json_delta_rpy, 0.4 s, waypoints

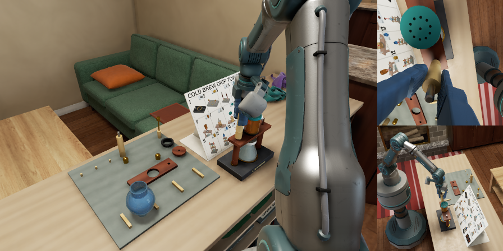R 513 -281 244, 0 1 -100, -96 29 0, 23. Base. Camera -33 223 713, 73 -39 -56, -47 -88 0

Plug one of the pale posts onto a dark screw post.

{"arm": {"position": {"x": -0.5, "y": -0.3, "z": -7.9}, "rotation": {"roll": -0.1, "pitch": 0.1, "yaw": 0.0}, "grip": 0.15}, "base": {"forward": 0.1, "left": -0.2, "turn_left": 0.0}}
